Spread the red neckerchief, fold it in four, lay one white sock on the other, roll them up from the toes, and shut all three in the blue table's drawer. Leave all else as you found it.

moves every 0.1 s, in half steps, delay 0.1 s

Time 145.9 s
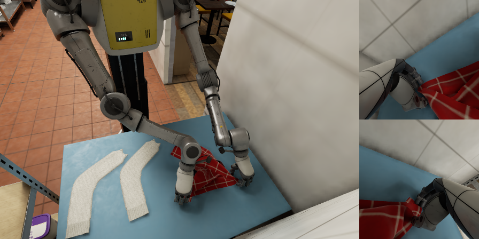C548 R524695313500600500482500402028t514525634i525569635m507569635r489569631e449620371 L589695334500600500452500588031t514477635i525429636m506432635r489431632e548629437

R498504502i500495500m500495500r500495500 Lt501492500i500506500m500505500r500506500
Rt501504500i500495500m500495500r500495500 Lt501492500i500507500m500505500r500506500
Rt501504500i500495500m500495500r500495500 Lt501492500i500506500m500505500r500506500
R496504502t501504501i500494500m500495500r500495500 Lt502490499i500507500m500505500r500506500
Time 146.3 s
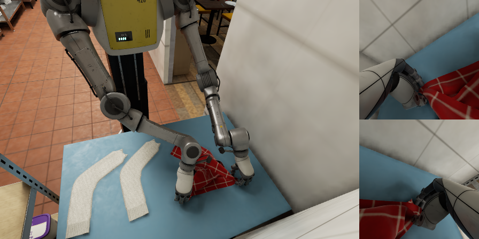C548 R524695314500600500482500402020t515528634i525564636m507563635r489562631e449620371 L588695334500600500452500588021t514474635i525436636m506438636r489438632e548629438

R496504502t501505501i500494500m500495500r500495500 Lt502489499i500507500m500505500r500506500
Rt501506500i500494500m500495500r500495500 Lt502489499i500507500m500506500r500506500
R496506502t501507500i500494500m500495500r500495500 Lt502491499i500507499m500506500r500506500
Rt501508500i500494500m500495500r500495500 Lt502491499i500507498m500506499
